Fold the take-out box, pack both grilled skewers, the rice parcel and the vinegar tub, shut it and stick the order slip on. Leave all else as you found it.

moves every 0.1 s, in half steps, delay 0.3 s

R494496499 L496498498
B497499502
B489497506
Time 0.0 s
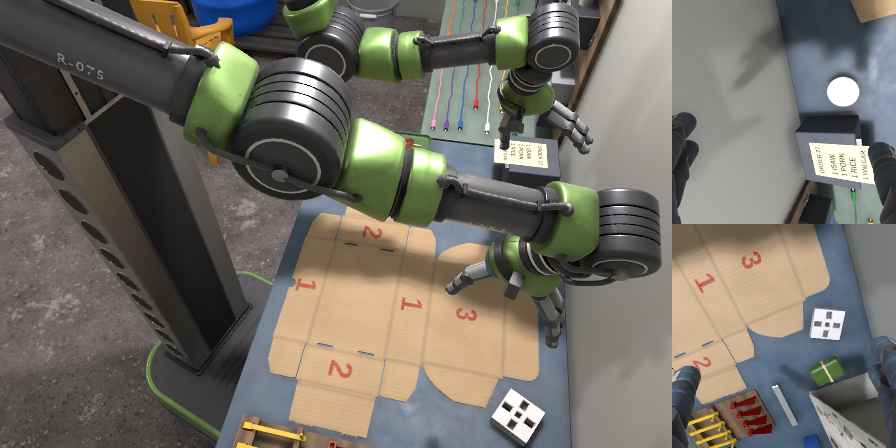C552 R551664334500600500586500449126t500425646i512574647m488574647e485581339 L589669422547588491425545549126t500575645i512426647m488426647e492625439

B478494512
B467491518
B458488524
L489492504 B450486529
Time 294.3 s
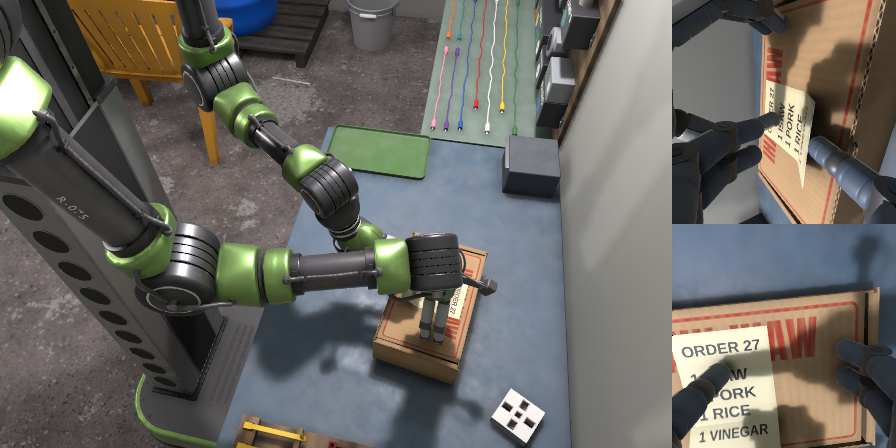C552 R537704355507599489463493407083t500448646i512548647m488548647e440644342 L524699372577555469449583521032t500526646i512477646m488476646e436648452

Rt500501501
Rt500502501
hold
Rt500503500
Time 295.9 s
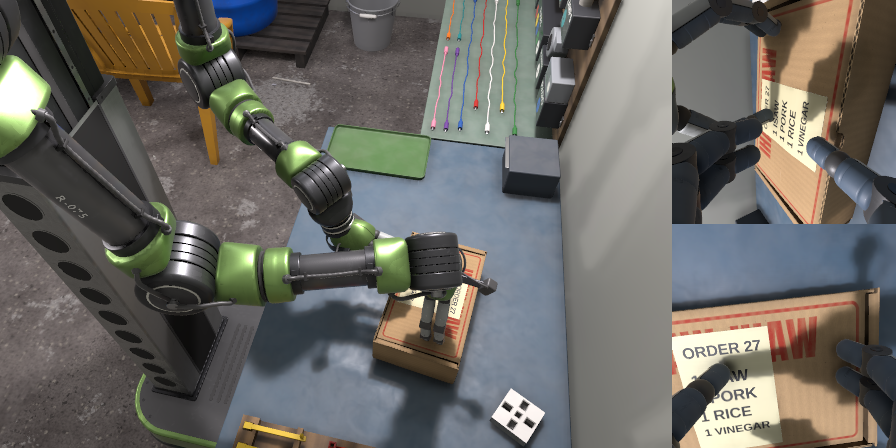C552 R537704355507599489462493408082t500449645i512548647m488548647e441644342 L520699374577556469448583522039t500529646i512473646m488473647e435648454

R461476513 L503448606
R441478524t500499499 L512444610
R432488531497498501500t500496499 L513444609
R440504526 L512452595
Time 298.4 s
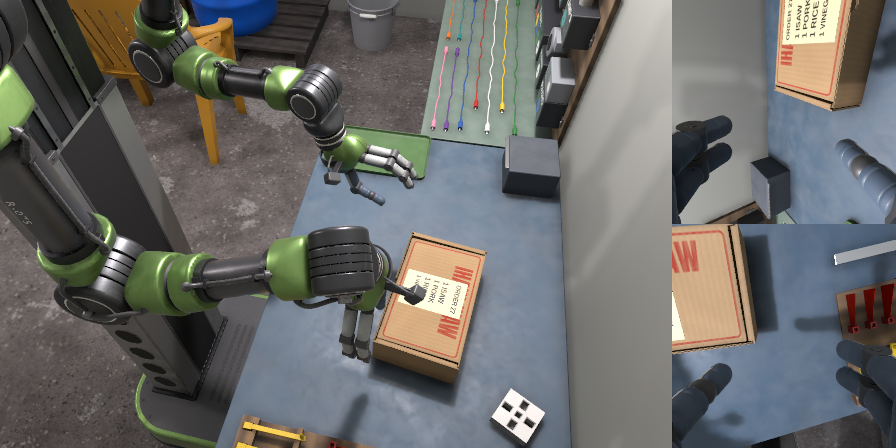C552 R505681338505599485463488408080t500451645i512548647m488548647e414648341 L519682408577556469448583522079t500549646i512453646m488452646e411643465

L496498500
hold
hold
hold
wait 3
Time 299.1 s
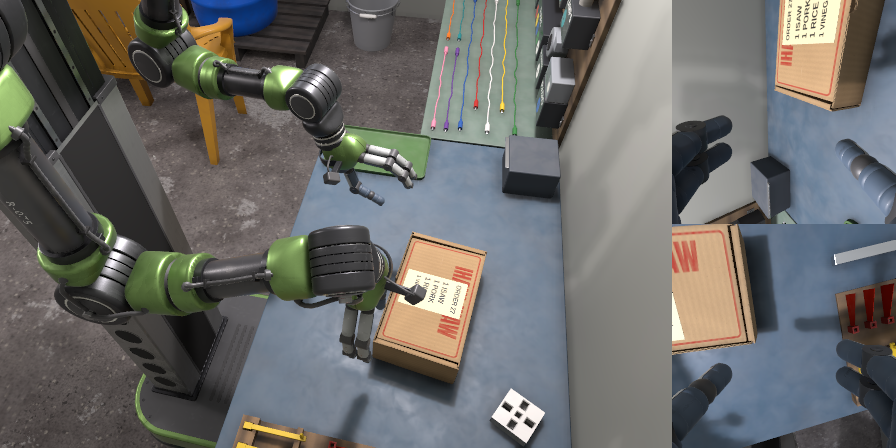C552 R505681338505599485463488408080t500451645i512548647m488548647e414648341 L519682408577556469448583522079t500549646i512453646m488452646e411642465

hold
hold
hold
hold
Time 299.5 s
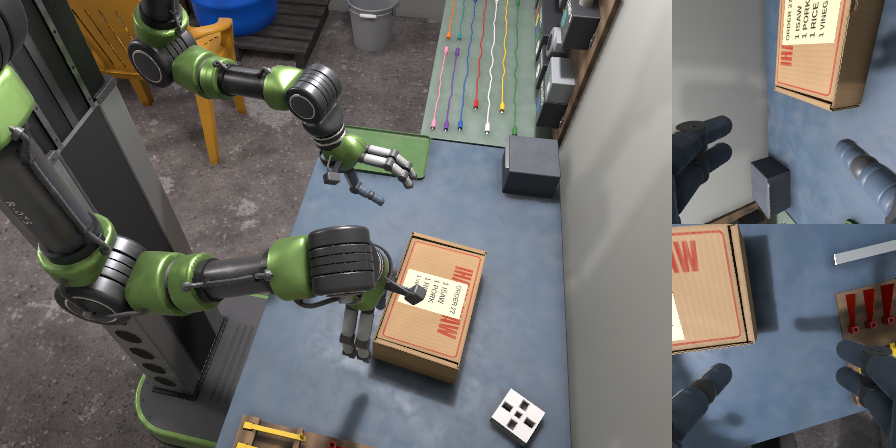C552 R505681338505599485463488408080t500451645i512548647m488548647e414648341 L519682408577556469448583522079t500549646i512453646m488452646e411642465

hold
hold
hold
hold
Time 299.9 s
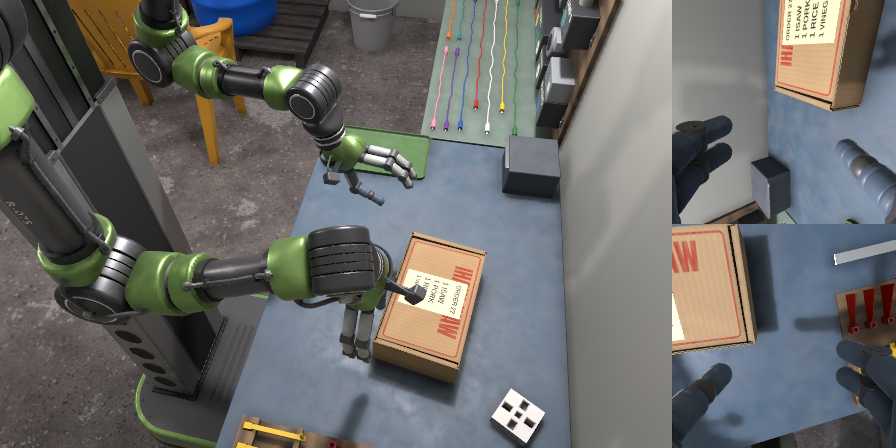C552 R505681338505599485463488408080t500451645i512548647m488548647e414648341 L519682408577556469448583522079t500549646i512453646m488452646e411642465

done
